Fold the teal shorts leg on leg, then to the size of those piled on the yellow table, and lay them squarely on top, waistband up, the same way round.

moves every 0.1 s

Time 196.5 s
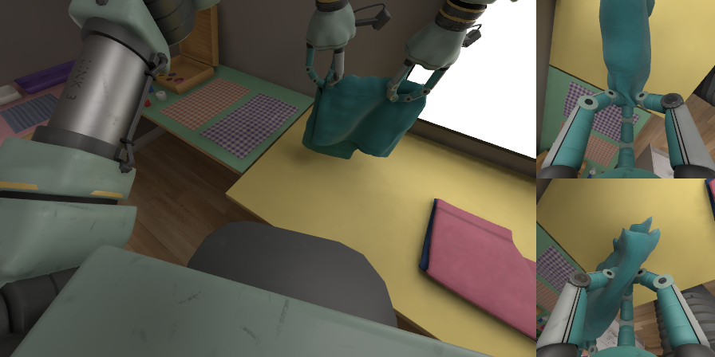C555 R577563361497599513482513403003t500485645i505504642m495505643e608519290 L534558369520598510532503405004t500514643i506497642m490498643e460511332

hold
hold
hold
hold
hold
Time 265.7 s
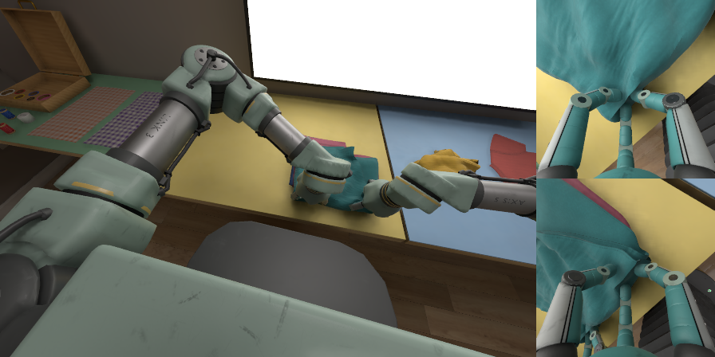C554 R571624317507593537483537409030t500477647i520512647m480511646e630556269 L529625325507593537577519438015t500517644i512493643m486492643e469543336

Li503498502m498498502
Lt500502501i503498502m497498502
hold
Lt500501501
R499498499t500497500i503502500m497502500 L498498499t500501501i501499501m499499501
R499498498 L498498498t500503501i503498501m497498501
R498497497t500494500i505503500m494503500 L498497497t500507501i507496501m494496501
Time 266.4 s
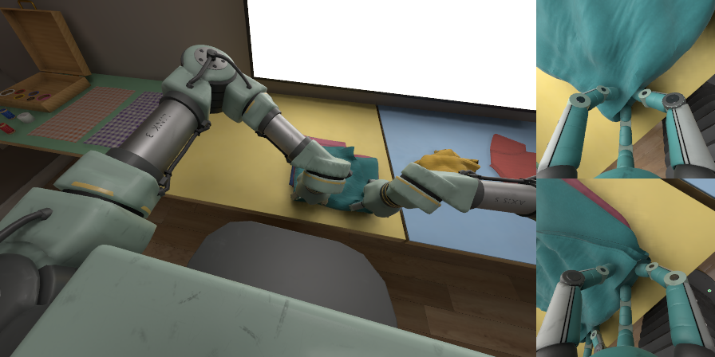C554 R571624317507593537483537409033t500475647i521512647m479512646e630556269 L529625325507593537577519438022t500519646i516491646m483490646e469543336

R498497496i504502500 L498497497t500510501i509495501m492495501
R498497496t500494500i505503500m494503500 L498497496t500506500i506497500m495497500
R498497496i504502500 L498497496t500508500i507496500m493496500
R498497496t500495500i506503500m495503500 L498497496t500505500m496497500
R498497496t500496500m496502500 L498497496t500507500i507496500m493496500
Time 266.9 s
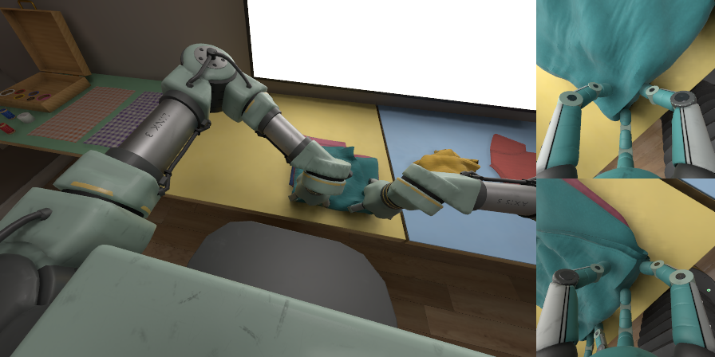C554 R571624316507593537483538409049t500467647i528516647m472516646e630556269 L529624324507593537577519438045t500531647i526485646m473485646e469542336

R498497497t500496500i504502500m496502500 L498497497t500505500
R498497498500501500500t500498500m498501500 L498497498t500504500
R498496499500502501500t500498500i502501500m498501500 L499496499500498499500t500503500i503498500m497498500
R498495500500504502500m498501500 L499495500500496498500
R498494501500506502500t500496500i503502500m496502500 L499494501499494498500t500504500i504498500m496498500
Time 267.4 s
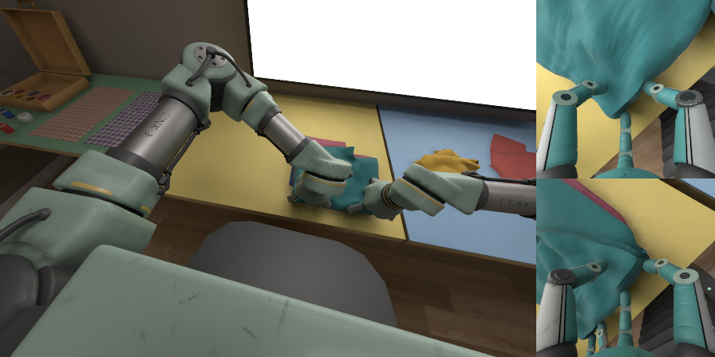C554 R570623315507593537481537409058t500463647i532519647m468518646e630556269 L529623323507593537578518440058t500537647i532481646m468482646e469542336

R498492502500508503500 L498492502499492497500
R498491503500510504500t500494500i505503500m495503500 L498491503498490496500t500506500i505497500m495497500
R498489504500513505500e498497503 L497490504498487495500
R497489504500515506500t500495500i506503500m495503500e497497504 L497490504498485495500t500506500i505497500m495497500
R496490505500516506500t500495500i505503500m495503500 L496490505498483494500t500505500i505497500m495497500
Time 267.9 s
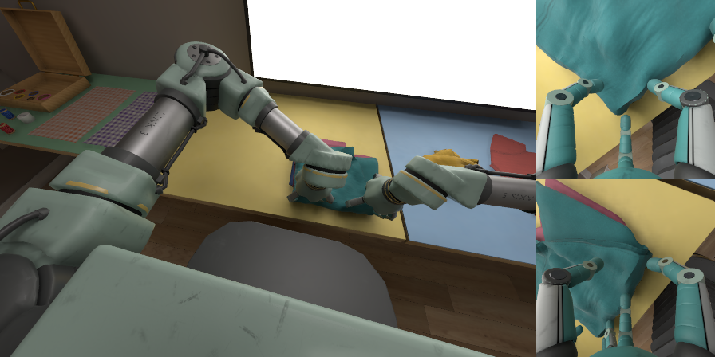C554 R570620316507593536466536413071t500456647i537522647m462522646e630555270 L528620325506593535586513450071t500544647i538478646m462478646e467542336

R496491505500517507500t500494500i505503500m495503500 L496491505497483494500t500506500i505497500m495497500
R496493505500518507500t500494500i505503500m495503500 L495493505497482493500t500506500i505497500m495497500
R495495504500519507500t500495500i505503500m495503500 L495495504497481493500t500505500i505497500m495497500
R493497504501521508500t500494500i506503500m494503500 L493497504498479492500t500506500i506497500m494497500e488513503
R492498504502523508500t500495500i505503500m495503500 L492499504499477491500t500505500i505497500m495497500e488515503
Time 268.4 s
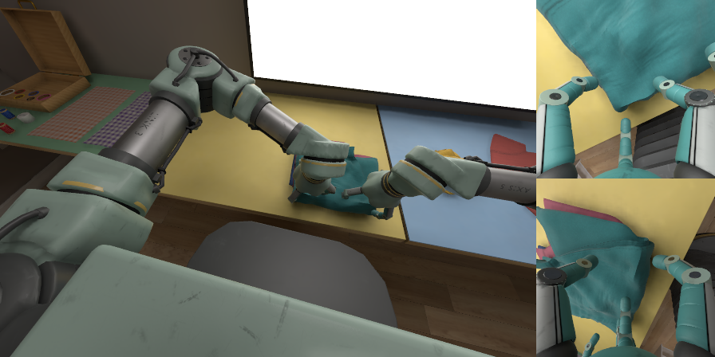C554 R569618318506594534444531424088t500448647i545526647m455526647e629556271 L527618327506594534596504472088t500553647i545474646m455474647e463544337

R490499504503525509500t500494500i506503500m494503500 L491500505500475490500t500506500i506497500m494497500e487516503
R490500504504525509500t500495500i505503500m495503500 L490500505500474490500t500505500i505497500m495497500e486516503
R489501504504526509500t500494500i506503500m494503500 L490500505500474490500t500506500i506497500m494497500
R490501504504526509500t500495500i505503500m496503500 L490500504500475490500t500505500i504497500m496497500
R491500504503526509500t500494500i506503500m495503500 L491501504500475490500t500506500i505497500m495497500
